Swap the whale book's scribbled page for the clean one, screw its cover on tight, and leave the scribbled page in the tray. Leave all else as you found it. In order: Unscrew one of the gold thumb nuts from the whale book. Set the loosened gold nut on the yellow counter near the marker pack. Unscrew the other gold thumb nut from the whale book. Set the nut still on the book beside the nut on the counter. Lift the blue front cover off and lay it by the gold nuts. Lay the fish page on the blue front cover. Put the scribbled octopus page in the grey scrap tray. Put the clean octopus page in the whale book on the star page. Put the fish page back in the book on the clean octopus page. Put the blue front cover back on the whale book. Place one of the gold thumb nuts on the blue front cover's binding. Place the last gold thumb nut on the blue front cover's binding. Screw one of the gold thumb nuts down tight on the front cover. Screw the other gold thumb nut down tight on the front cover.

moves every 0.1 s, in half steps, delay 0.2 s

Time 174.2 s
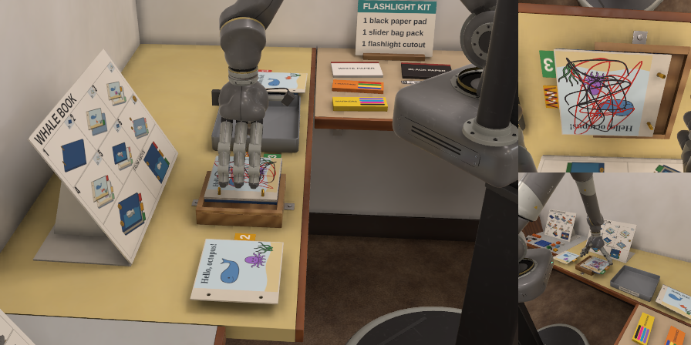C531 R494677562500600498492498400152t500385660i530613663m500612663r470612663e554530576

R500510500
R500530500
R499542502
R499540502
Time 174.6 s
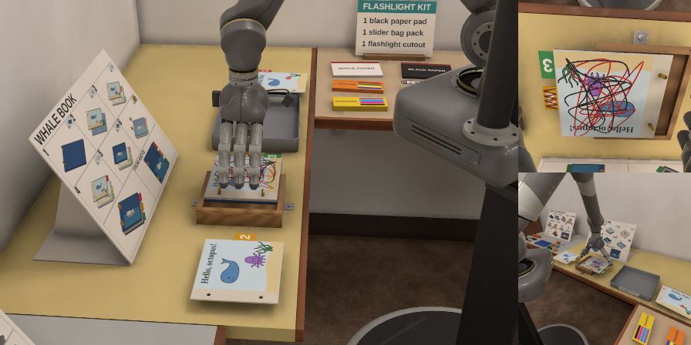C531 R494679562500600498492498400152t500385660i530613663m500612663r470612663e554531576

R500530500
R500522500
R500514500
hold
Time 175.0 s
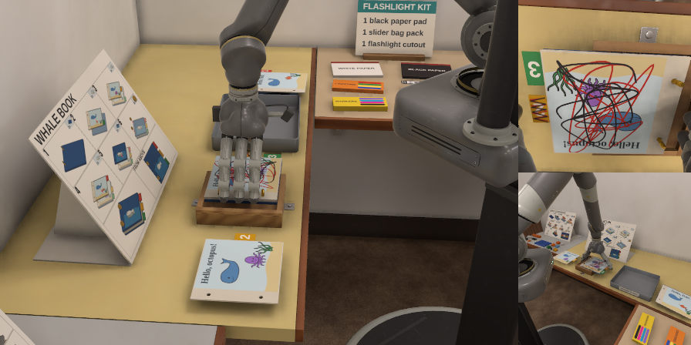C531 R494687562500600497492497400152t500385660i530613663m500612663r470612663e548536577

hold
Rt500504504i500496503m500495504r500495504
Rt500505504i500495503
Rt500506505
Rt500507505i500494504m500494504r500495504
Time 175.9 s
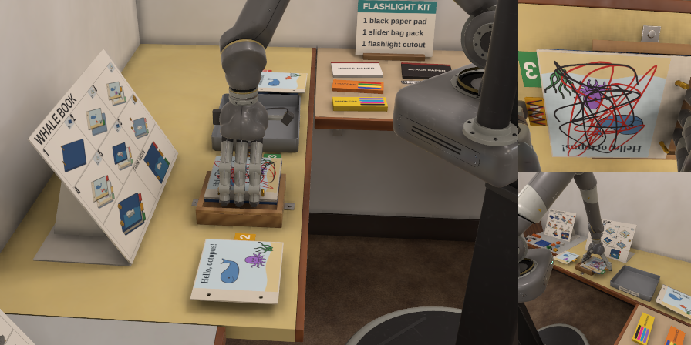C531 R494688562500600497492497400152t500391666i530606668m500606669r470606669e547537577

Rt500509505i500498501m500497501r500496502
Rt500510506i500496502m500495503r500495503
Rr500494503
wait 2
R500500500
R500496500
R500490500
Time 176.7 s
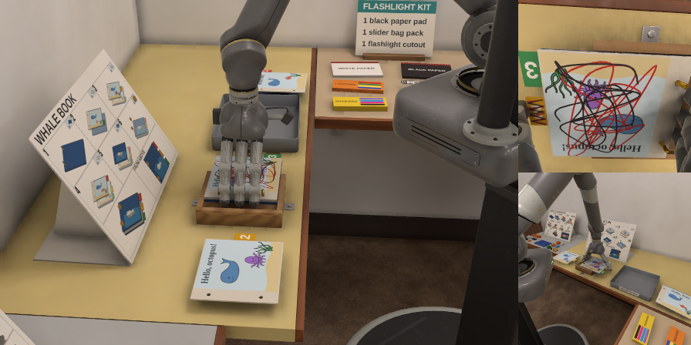C531 R494688562500600498492498400152t500393667i530606668m500606668r470606669e547537577

R500486500
R500484500
R500482500
R500482500
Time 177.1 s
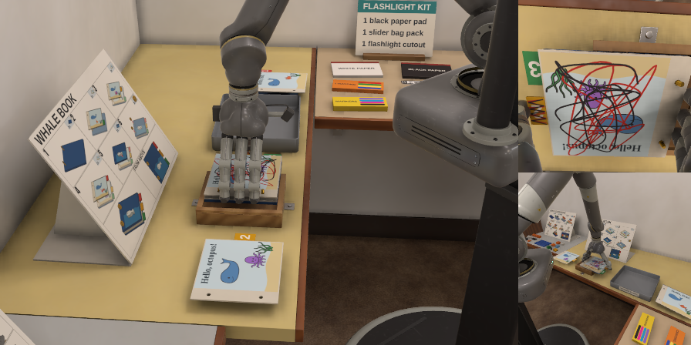C531 R494686562500600498492498400152t500393667i530606668m500606668r470606669e549536577

R500486500
R500492500
hold
hold
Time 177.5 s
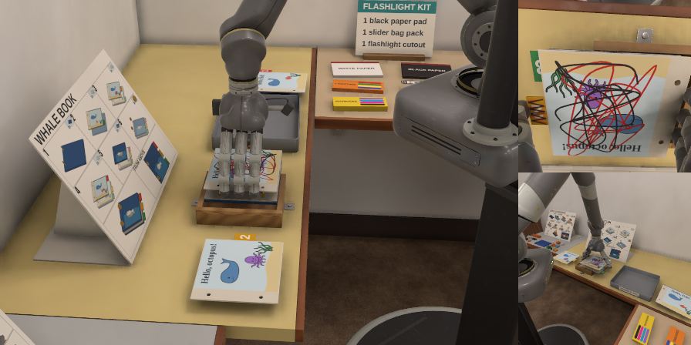C531 R494682562500600498492498400152t500393667i530606668m500606668r470606669e551533577

R504488537500498500500
R504478574
R506482595
R507494597500500500500
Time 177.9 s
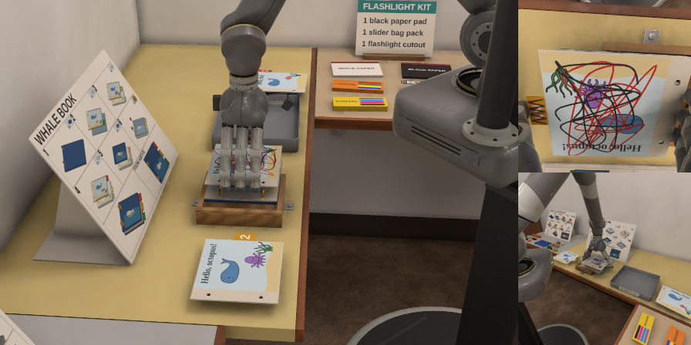C531 R494681567500600498493498400152t500393667i530606668m500606668r470606668e552533578

R507500597
R506498599502498501500
R508498600
R506498599t500507504m500494503r500494503
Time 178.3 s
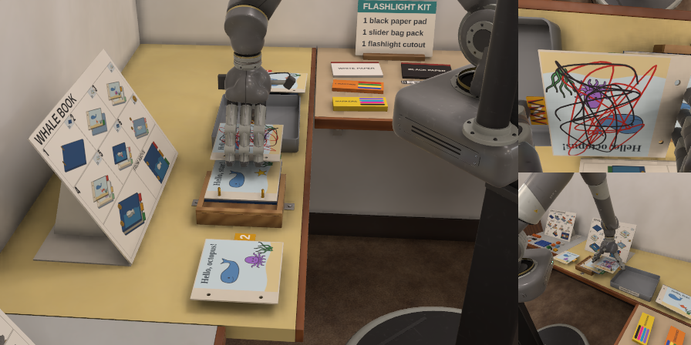C531 R496679589500600498494498400152t500393667i530606668m500606668r470606668e558534589

R506498599
R506498599502498501500
R506498595
R505500588
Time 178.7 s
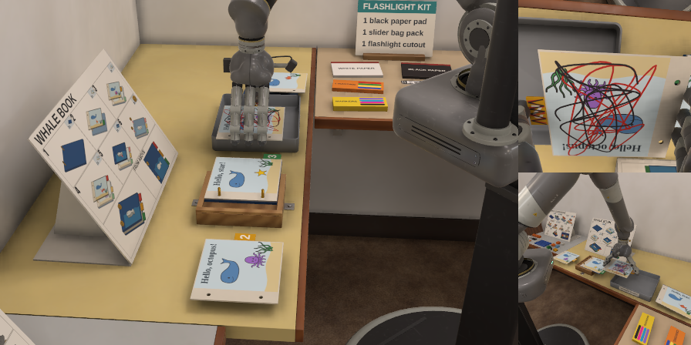C531 R497679611499600498495498400152t500393667i530606668m500605669r470605669e563537599

R503510571503500499500
R503518558
R503522543
R502518529
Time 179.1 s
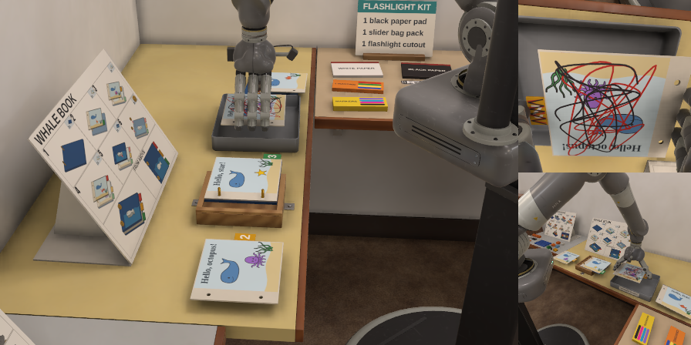C531 R498680629500600499496499400152t500393667i530606668m500605669r470605669e566542607

R501510513
hold
R501500498
hold
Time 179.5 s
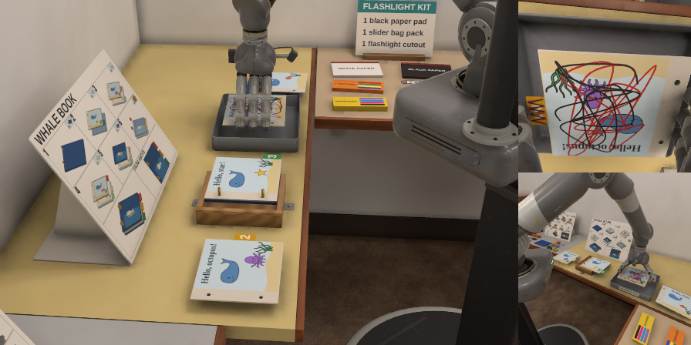C531 R498683635500600499496499400152t500393667i530606668m500605669r470605669e566546610

hold
R499506497
R499512497500502500500
R501520498
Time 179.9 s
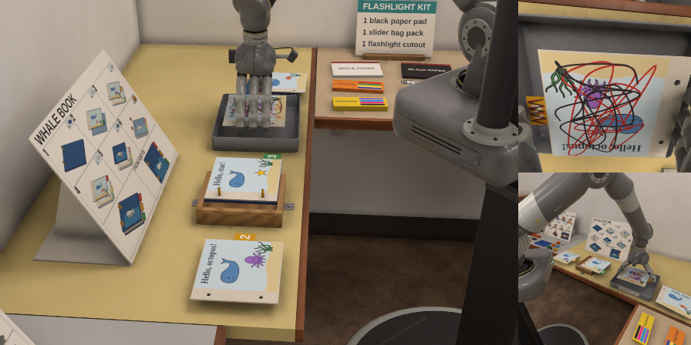C531 R498684635500600499495499400152t500393667i530606668m500605669r470605669e566546610

R500528500e488514501
R500532500e485518504
R500532500e488520508
R500528500e490516507
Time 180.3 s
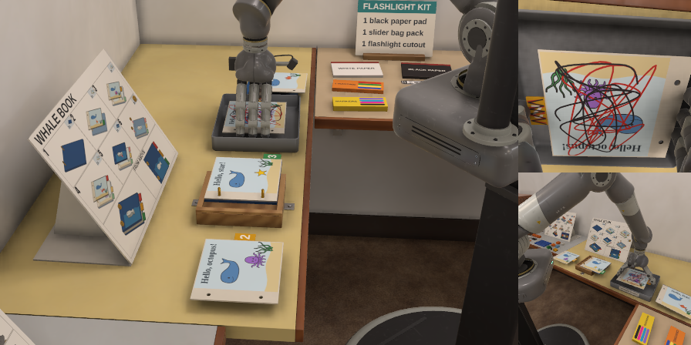C531 R498690634500600499495499400152t500393667i530606668m500605669r470605669e563550611

R500520500t500505503m500496502r500495503e494512504
Rt500502501i500499501m500499501r500498501e497504501
Rt500499499i500501499m500501499r500501499
Rt500498498i500503498m500502498r500502498
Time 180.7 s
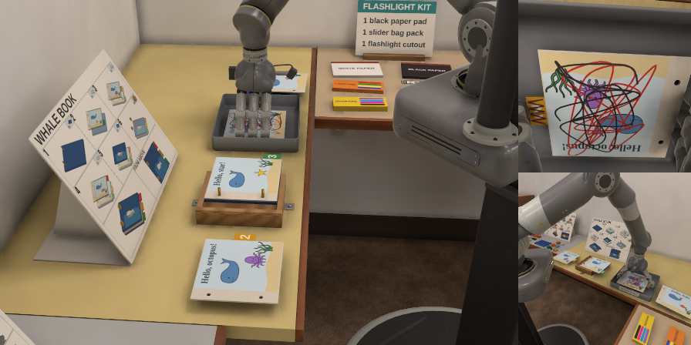C531 R498694634500600499495499400152t500393667i530606668m500606668r470606669e561552612

Rt500498498i500503497m500503497r500503497
R500500500t500497498i500502499m500502499r500502499
Ri500500501m500501499r500501499
Rt500499499i500500501
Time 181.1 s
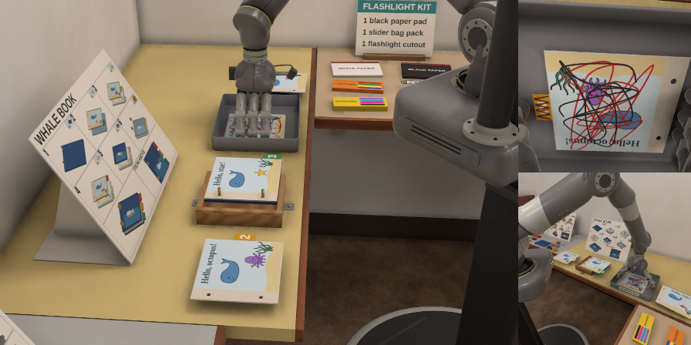C531 R498694634500600499495499400152t500390664i530609666m500609666r470609666e561552612

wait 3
R501446498
R501398492500502500500t500503502i500494504m500497502r500497502
R502404457500514500500t500510508i500486509m500490508r500489508
R498440416498526499500m500490508
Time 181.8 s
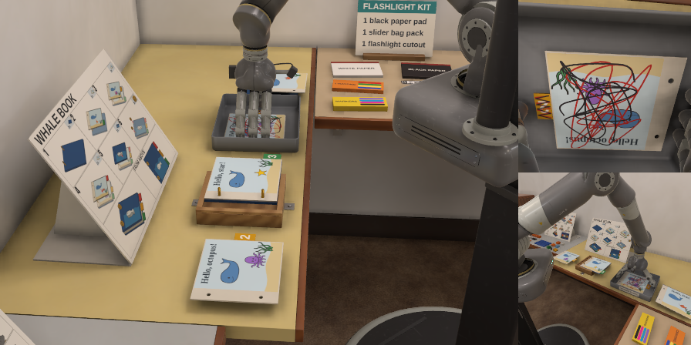C531 R498690634500600499495499400152t500390664i530608667m500608666r470608666e563549611

R494472390498534499500t500511508i500488508m500489508r500490508
R496490380500538500500t500511506i500496502m500488506r500489506
R498498377500540500500t500509505i500495503m500493504r500495503
R496500376498538499500i500496502m500495503r500494503
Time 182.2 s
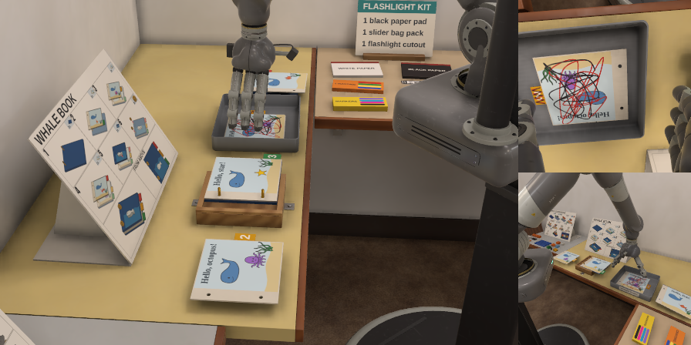C531 R497675615499600499473499404152t500399672i530594676m500597675r470597674e564534595

R496500376498538499500m500497501
R496500376498538499500i500499500m500499500r500501500
R496500376498540499500t500503501i500497501m500497501r500499501
R498500377498540499500t500502500i500499500m500499500r500499500
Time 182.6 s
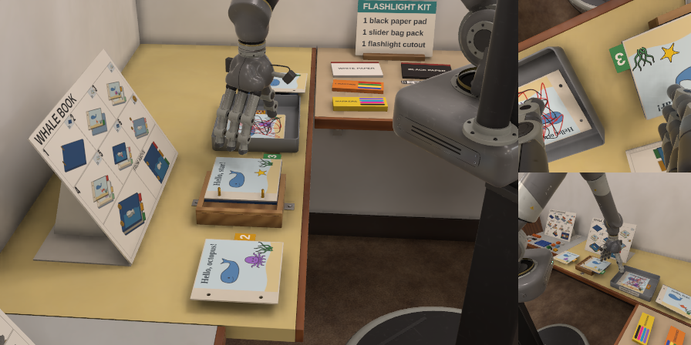C531 R497675587499600500445499416152t500406675i530590678m500590678r470591678e559528580

R497500378500538500500t500503501i500498501m500498501r500496501
R498500377500538500500t500500499i500501500m500501500r500499500
R495500378498538499500t500499500
R495498378497538501500
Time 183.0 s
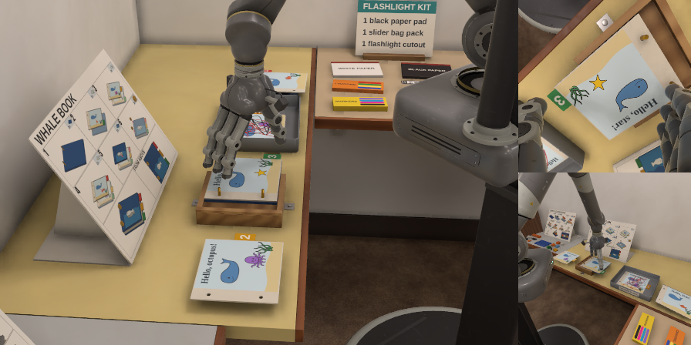C531 R496675563499600500425499434152t500409676i530589679m500588678r470589678e556526567

R497498378499540502500
R498500377500540500500
R496500376498538499500
R495500378498538499500
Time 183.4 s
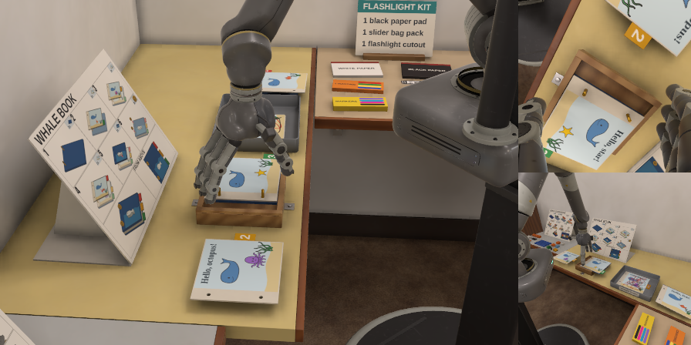C531 R495675532498600500407498463152t500408676i530590678m500590678r470589678e552526545

R498500377500538500500
R497504378499536502500
R496518380499528502500
R497532394500518500500
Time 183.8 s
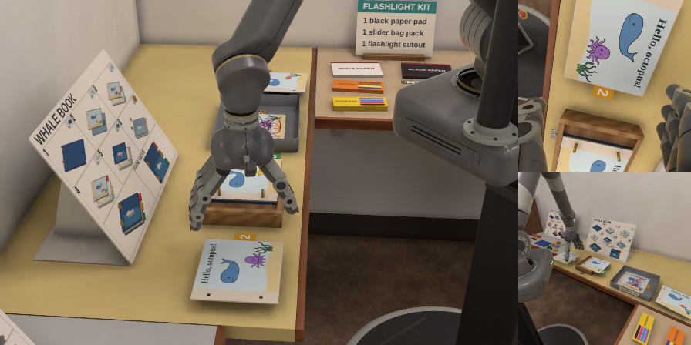C531 R495675507499600500401499489152t500408676i530590678m500590678r470590678e551528533

R497524437499508502500
R499508482
R501496503497500501500
hold
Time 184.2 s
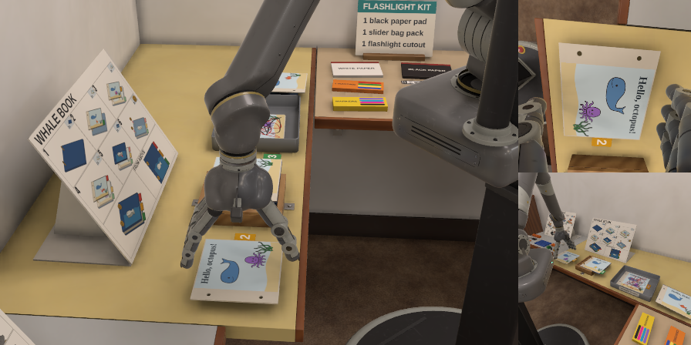C531 R494680485499600501400499505152t500408676i530590678m500590678r470590678e548534518

hold
R498512505500502500500
R496524509500504500500
R497534507500504500500
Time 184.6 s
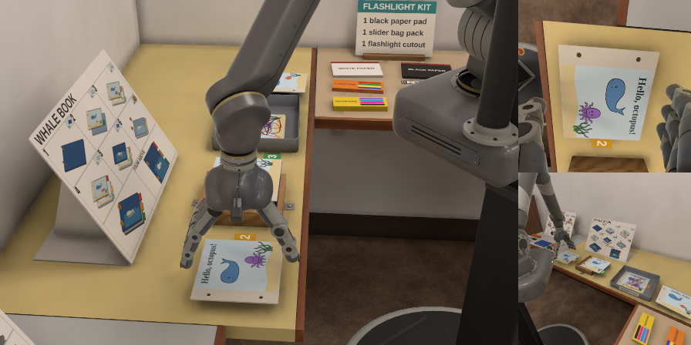C531 R494680485499600500400499505152t500408676i530590678m500590678r470590678e548534519

R499538502
R500532500
R502522501
R502510501
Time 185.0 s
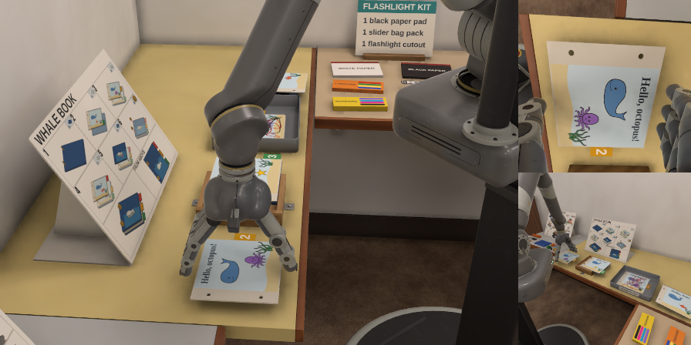C531 R494687487499600500400499507152t500408676i530590678m500590678r470590678e545538517

R502504501
hold
hold
Rt500504500i500496500m500496500r500496500
